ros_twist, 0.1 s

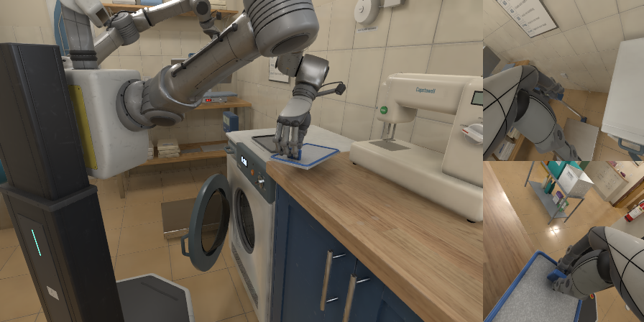R 233 -556 980, 0 0 -100, -98 20 0, 4, tips 17 41 135, 25 62 136, 6 61 135, -11 74 131. L 698 -40 1223, 0 0 -100, -100 0 0, 104, tips 9 10 133, 25 -112 135, 6 -113 135, -11 -113 131. Camera -444 -735 1211, 83 42 -35, 45 -89 0

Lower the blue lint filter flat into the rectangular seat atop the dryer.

right_twist: {linear: {x: -0.002, y: 0.002, z: 0.054}, angular: {x: 0.00, y: 0.00, z: 0.00}}
right_gripper: {position: 0.000}
right_thumb: {thumb_x: 0.000, thumb_y: 0.000, thumb_z: 0.000}
right_index: {index_x: 0.000, index_y: 0.000, index_z: 0.000}
right_middle: {middle_x: 0.000, middle_y: 0.000, middle_z: 0.000}
right_ring: {ring_x: 0.000, ring_y: 0.000, ring_z: 0.000}
left_twist: {linear: {x: 0.000, y: 0.000, z: 0.000}, angular: {x: 0.00, y: 0.00, z: 0.00}}
left_gripper: {position: 0.104}
left_thumb: {thumb_x: 0.000, thumb_y: 0.000, thumb_z: 0.000}
left_index: {index_x: 0.000, index_y: 0.000, index_z: 0.000}
left_middle: {middle_x: 0.000, middle_y: 0.000, middle_z: 0.000}
left_ring: {ring_x: 0.000, ring_y: 0.000, ring_z: 0.000}
